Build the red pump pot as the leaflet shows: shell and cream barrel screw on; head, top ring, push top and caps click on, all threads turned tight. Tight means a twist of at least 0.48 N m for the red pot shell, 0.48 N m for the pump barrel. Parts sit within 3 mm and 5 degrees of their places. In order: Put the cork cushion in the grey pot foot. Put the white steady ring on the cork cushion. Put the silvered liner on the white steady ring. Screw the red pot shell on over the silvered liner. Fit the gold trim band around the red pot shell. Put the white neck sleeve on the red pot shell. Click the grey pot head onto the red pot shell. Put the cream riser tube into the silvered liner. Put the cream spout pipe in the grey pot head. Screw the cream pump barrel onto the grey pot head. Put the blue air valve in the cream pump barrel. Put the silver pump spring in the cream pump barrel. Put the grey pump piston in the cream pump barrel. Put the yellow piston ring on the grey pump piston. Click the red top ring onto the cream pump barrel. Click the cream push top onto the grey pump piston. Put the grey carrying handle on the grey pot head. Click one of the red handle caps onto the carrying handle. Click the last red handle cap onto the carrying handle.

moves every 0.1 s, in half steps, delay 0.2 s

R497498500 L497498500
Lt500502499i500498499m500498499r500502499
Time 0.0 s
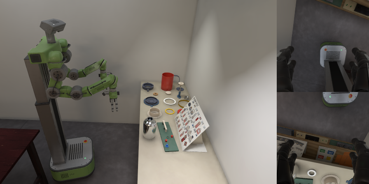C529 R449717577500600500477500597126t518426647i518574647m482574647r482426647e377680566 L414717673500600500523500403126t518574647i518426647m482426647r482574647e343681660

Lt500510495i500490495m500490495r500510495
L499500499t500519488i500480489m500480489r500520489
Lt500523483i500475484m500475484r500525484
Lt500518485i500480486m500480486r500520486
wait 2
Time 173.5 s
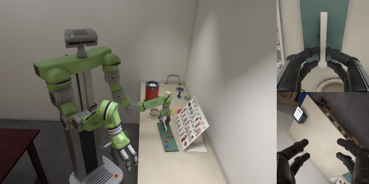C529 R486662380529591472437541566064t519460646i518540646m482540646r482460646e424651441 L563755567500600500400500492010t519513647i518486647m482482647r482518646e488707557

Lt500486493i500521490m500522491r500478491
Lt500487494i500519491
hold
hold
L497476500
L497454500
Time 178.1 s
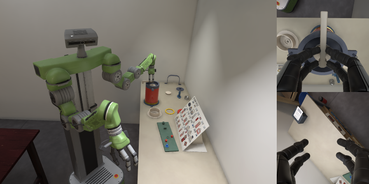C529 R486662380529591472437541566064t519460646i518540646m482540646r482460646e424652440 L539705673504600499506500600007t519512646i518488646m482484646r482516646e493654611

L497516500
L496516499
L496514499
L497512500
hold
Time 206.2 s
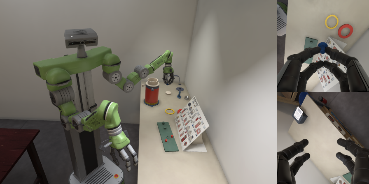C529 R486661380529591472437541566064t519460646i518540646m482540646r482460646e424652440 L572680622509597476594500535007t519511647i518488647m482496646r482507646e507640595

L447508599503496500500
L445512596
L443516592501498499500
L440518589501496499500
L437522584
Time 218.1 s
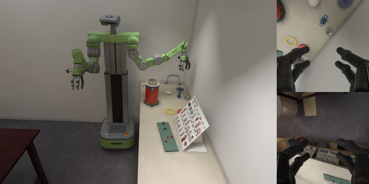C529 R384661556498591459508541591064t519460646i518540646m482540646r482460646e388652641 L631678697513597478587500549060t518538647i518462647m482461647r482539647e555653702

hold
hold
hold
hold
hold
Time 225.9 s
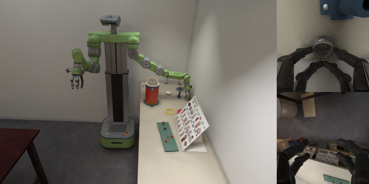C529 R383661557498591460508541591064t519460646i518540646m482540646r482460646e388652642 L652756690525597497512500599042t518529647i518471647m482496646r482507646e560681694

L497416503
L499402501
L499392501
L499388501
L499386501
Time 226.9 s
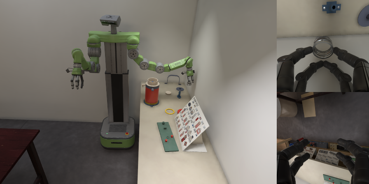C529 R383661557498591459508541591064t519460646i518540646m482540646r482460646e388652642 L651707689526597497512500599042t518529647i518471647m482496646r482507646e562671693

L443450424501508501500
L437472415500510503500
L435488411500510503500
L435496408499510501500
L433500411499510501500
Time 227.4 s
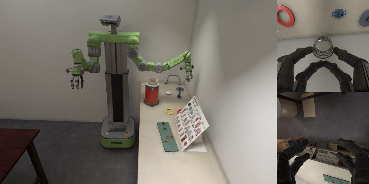C529 R383662556498591460508541591064t519460646i518540646m482540646r482460646e388652642 L638693671526596496518500598042t518529647i518471647m482496646r482507646e555671683

L430500414500510503500
L427498417501510501500
L423498419501510501500
L416500423499510501500
L412500430499510501500
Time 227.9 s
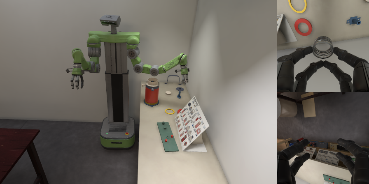C529 R383662556498591460508541591064t519460646i518540646m482540646r482460646e388652642 L621693648526596494526499596042t518529647i518471647m482496646r482507646e543675674

L409500436500512503500
L406498439501512501500
L405500443501510501500
L402500443500510503500
L405500446500512503500
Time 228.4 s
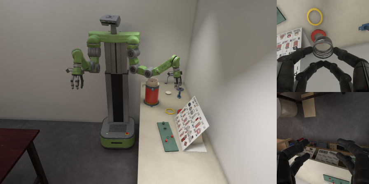C529 R383662556498591460508541591064t519460646i518540646m482540646r482460646e388652642 L598693630525596491535499594042t518529647i518471647m482496646r482507646e528678670

L412500450501510501500
L430500461501508501500
L450500474499506501500
L474500489499504501500
L491500497
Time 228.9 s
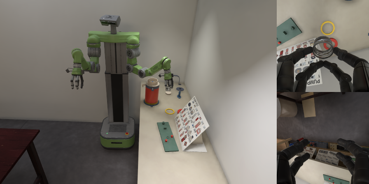C529 R383662556498591460508540591064t519460646i518540646m482540646r482460646e388652642 L576693618524596490543499590042t518529647i518471647m482496646r482507646e516677669

hold
hold
B500500501
B499497509
B496492523
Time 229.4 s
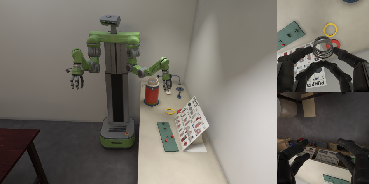C529 R383662556498591460508541591064t519460646i518540646m482540646r482460646e388652642 L575693617524597489544500590042t518529647i518471647m482496646r482507646e516677669

B494486540
B493481554
B492477564
B490474570
B490474572
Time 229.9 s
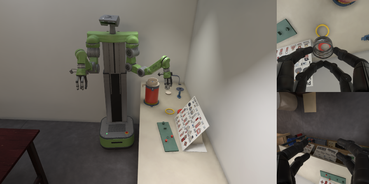C529 R398661553503591459496541591064t519460646i518540646m482540646r482460646e392652638 L580693637525597492532500595042t518529647i518471647m482496646r482507646e515677684

B491475569
B492478562
B494482551
B495487537
B497493519
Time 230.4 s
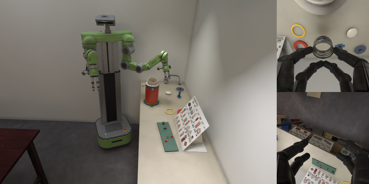C529 R425661551513591461475541588064t519460646i518540646m482540646r482460646e400652633 L581693676526597498508500600042t518529647i518471647m482496646r482507646e508677705

B498497510
B496496516
B491492532
B487487548
B484483561
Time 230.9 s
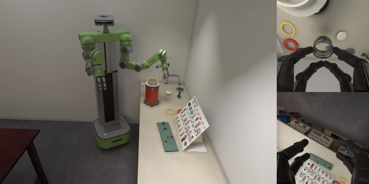C529 R435662552516592463467540586064t519460646i518540646m482540646r482460646e402652632 L581693689526597501500499600042t518529647i518471647m482496646r482507646e505677713

B482480569
B481479572
B481480570
B483482565
B486485556
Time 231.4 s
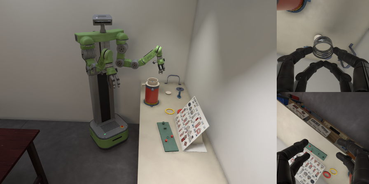C529 R460661565524591467449541576064t519460646i518540646m482540646r482460646e411652634 L571693732525597506477500597042t518529647i518471647m482496646r482507646e491677738

B489489543
B493493527
hold
hold
hold
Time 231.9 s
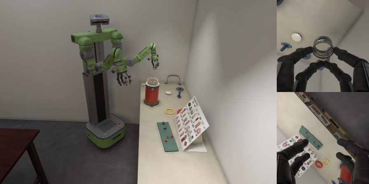C529 R476661576529591471437541567064t519460646i518540646m482540646r482460646e416652636 L559693758524597510462500593042t518529647i518471647m482496646r482507646e482677749

hold
hold
hold
hold
hold
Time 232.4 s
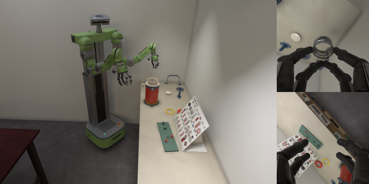C529 R477662575529591471438540567064t519460646i518540646m482540646r482460646e416652637 L560693758524597510462500593042t518529647i518471647m482496646r482507646e482677749

hold
L501498479500502500500
L503494456500506500500
Re501502499 L505492428500508500500e502486474
Re501504499 L505490408500510500500e503486467
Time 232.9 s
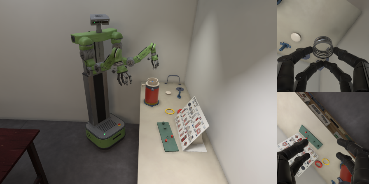C529 R477662575529591471438541567064t519460646i518540646m482540646r482460646e416652636 L560693755524597510463500593042t518529647i518471647m482496646r482507646e482677748

L503490395499512499500
L501492394499512499500
L499490394499512499500
L494490393499512499500
L487492394500512500500
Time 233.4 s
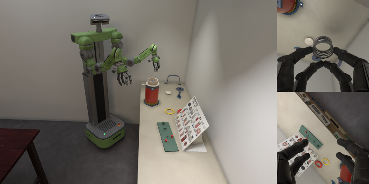C529 R476662575529591471438541567064t519460646i518540646m482540646r482460646e416652636 L561691730525596508472499596042t518529647i518471647m482496646r482507646e484674738

L483490396500512500500
L479490394499512499500
L475490396499512499500
L469492396497512500500
L466490399497512500500
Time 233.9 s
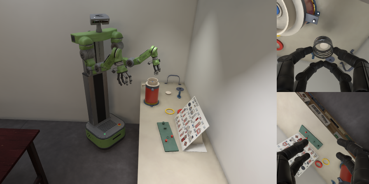C529 R476662575529591471438541567064t519460646i518540646m482540646r482460646e416652636 L558689702526596506482499598042t518529647i518471647m482496646r482507646e484671727

L464492405499512499500
L465492412499512499500
L471494431
L479494455499506501500
L488496481
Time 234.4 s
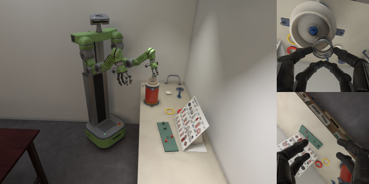C529 R476662575529591471438541567064t519460646i518540646m482540646r482460646e416652636 L550688677527596503493499600042t518529647i518471647m482496646r482507646e483669716

hold
hold
hold
L499498501
hold
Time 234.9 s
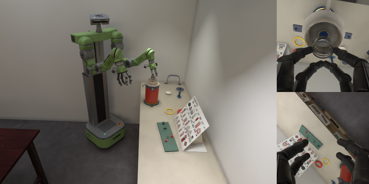C529 R476662575529591471438541567064t519460646i518540646m482540646r482460646e416652636 L548687673526596502494500600042t518529647i518471647m482496646r482507646e482668715

L496506502
L493522504501500499500e492516503
L493538504e486524509
L494552503e486530509
L497550503
L499536501
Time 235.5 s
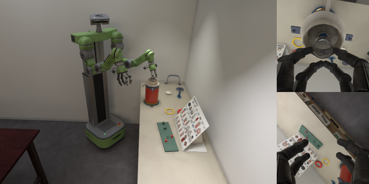C529 R476662575529591471438540567064t519460646i518540646m482540646r482460646e416652636 L547693673527596502494499600042t518529647i518471647m482496646r482507646e480673716

L500518500e497510503
L499508501e497500503
hold
hold
hold
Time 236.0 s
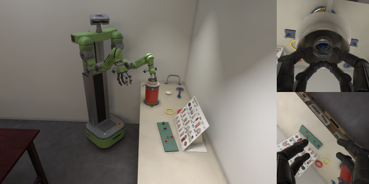C529 R476661575529591471438541567064t519460646i518540646m482540646r482460646e416652636 L547700673527596502494499600042t518529647i518471647m482496646r482507646e479675717

hold
Lt500492498i500510498m500510496r500491496
Lt500497500i500503500m500503499r500497499
Lt500501500i500499500m500499500r500501500
Lt500501500i500499500r500501500
Lt500502500i500498500m500498500r500502500
Lt500502500i500497500m500498500r500502500
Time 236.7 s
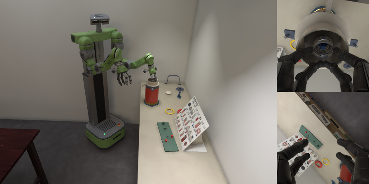C529 R476662575529591471438541567064t519460646i518540646m482540646r482460646e416652636 L547700673527596502494499600045t519532647i518471647m482495647r482509646e479675717

Lt500505500i500493500m500493500r500507500
Lt500511499i500486500m500482500r500518500
Lt500508499i500483499m500478500r500522500
Lt500503499i500483499m500478500r500519500
Li500481499
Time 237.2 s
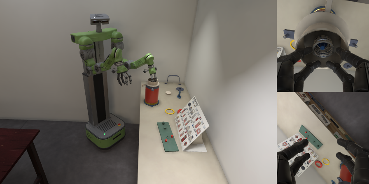C529 R476661575529591471438541567064t519460646i518540646m482540646r482460646e416652636 L547700673527596502494499600053t518538646i518469647m482481647r482522646e479675717

Lt500503500i500479499m500490500r500514501
Lt500504501i500479499m500489501r500517502
Lt500505501i500478499m500488501r500519502
L499498499t500506501i500478499m500487501r500521502
Lt500507501i500477499m500486501r500523502
L500500500i500478499m500486501r500525502
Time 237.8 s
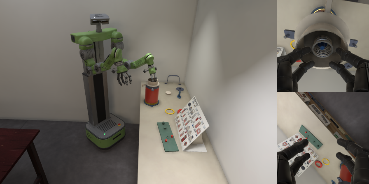C529 R476661575529591471438541567064t519460646i518540646m482540646r482460646e416652636 L547700673526596502495500600057t518536646i518463646m482472646r482524645e479675717

Lt501508501i500477499m500484501r500526502
Li500476498m500483501r500528502
Lt501509500i500475498m500482501r500530501
Li500474498m500481501r500532501
Lt501509500i500473498m500479501r500534501
Lt501510500i500472498m500478501r500536501
Li500471498m500477501r500538500
Lt501511500i500470498m500475501r500540500
Li500469498m500474501r500541500
Lt500512500i500468497m500473501r500543499
Lm500472500r500545498
Lt500513500i500467496m500470501r500547498
L500492500i500466495m500469500r500549497
L500472500t500514499i500465495m500468500
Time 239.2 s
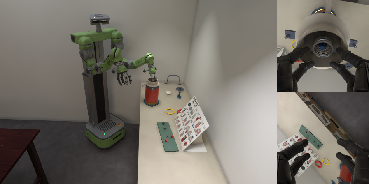C529 R476661575529591471438541567064t519460646i518540646m482540646r482460646e416652636 L547699673526597502494500600058t519537647i518463647m482472646r482525645e479675717

L503448503t500499500i500495500m500494502r500514503
L502436507t500489500i500509500m500503501r500498501
L512448519501498496500t500488500i500511500m500510499r500490500
L529468545501496496500t500489500i500510500m500507499r500494499
L546494565501494496500i500508499m500506499r500496499
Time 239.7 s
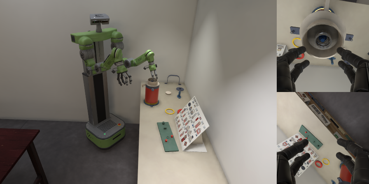C529 R476662575529591471438541567064t519460646i518540646m482540646r482460646e416652636 L548689674527596502494499600055t519533647i518462647m482465647r482539648e481667717

Re503502497 L554518579500494494500t500495500i500512500m500505500r500488499e512508534
L556534583500494494500t500497500m500505500r500488500
L553546583500494494500i500505500m500505500r500490500
L547554578500494494500i500503500m500505500r500495500
L541558570500494494500t500497499i500504499m500503499r500497499
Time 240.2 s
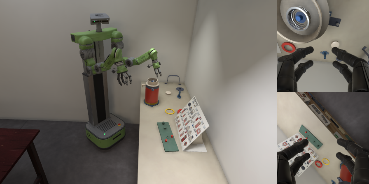C529 R476662575529591471438541567064t519460646i518540646m482540646r482460646e416653636 L562694693531595504489500599038t519526647i518472647m482470647r482530647e484671725

L534556557501496496500t500499500i500501500m500502500r500498500
L521546542501498496500t500501500
L511528527t500501500
L502512513t500501500
hold
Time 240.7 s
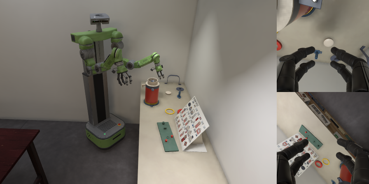C529 R477662575529591471438541567064t519460646i518540646m482540646r482460646e416652636 L570707706533594505486500599036t519526646i518474647m482474647r482526647e485680731

hold
hold
B503502500
L499498501500498500500 B511509500
B523520500
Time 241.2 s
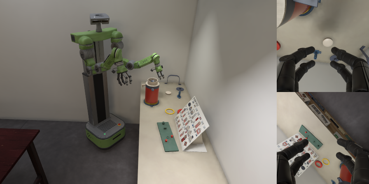C529 R476661575529591471438541567064t519460646i518540646m482540646r482460646e417652636 L570707707534594505486500599036t519526646i518474647m482474647r482526647e485681731

B535529500
B541534501
B542535501
L503502500 B537531501
B528523500
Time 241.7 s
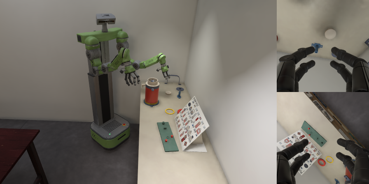C529 R500662574528592472437540567064t519460646i518540646m482540646r482460646e439652635 L594708706533594505485500599036t519526646i518474647m482474647r482526647e507681730

B514512500
hold
hold
hold
hold
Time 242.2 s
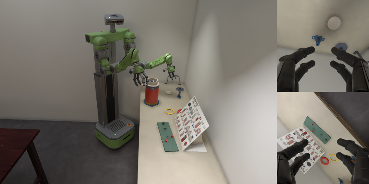C529 R508661574529591471438541567064t519460646i518540646m482540646r482460646e448653635 L602706706534594505485500599036t519526646i518474647m482474647r482526647e516681730

hold
hold
hold
hold
hold
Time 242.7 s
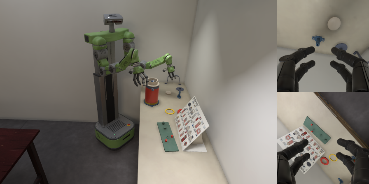C529 R510662574528592472437540567064t519460646i518540646m482540646r482460646e448652635 L603708705533594505485500599036t519526646i518474647m482474647r482526647e517681729

L494496500
L503504503
L517516511
L530528523500498500500
L545542537500498497500
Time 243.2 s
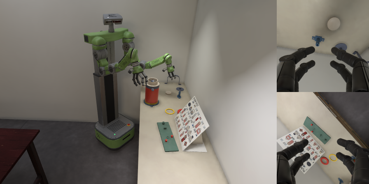C529 R509662574529591471437541567064t519460646i518540646m482540646r482460646e448652635 L604708706534594505485500599036t519526646i518474647m482474647r482526647e517681730

L554552548501496496500
L558558552500496494500
L561560555
L561560558500498494500
L560558559500496494500
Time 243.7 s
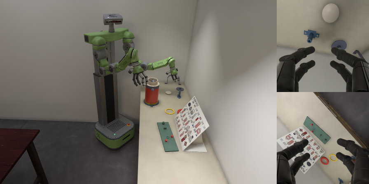C529 R509661574529591471437541567064t519460646i518540646m482540646r482460646e448653635 L618722718535593506482500598036t519526646i518474647m482474647r482526647e524685733

L555558561500496494500
L554558562500496494500
L553558567
L551556568501498496500
L547552564501496496500
